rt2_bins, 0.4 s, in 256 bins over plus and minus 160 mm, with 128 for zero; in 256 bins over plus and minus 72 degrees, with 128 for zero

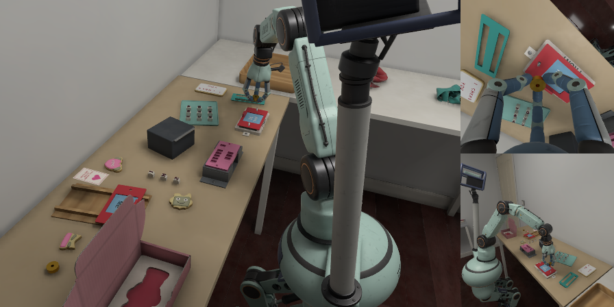R 273 -502 939, 6 -12 -99, -14 98 -13, 21, tips 0 -18 146, 17 9 146, -15 9 146. Base. Camera 16 793 1595, 21 -79 -58, -95 -30 7

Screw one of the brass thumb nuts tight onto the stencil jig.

0 122 117 116 139 132 132 244 128 128 128 128 128 128 128 128 128 128 128 128
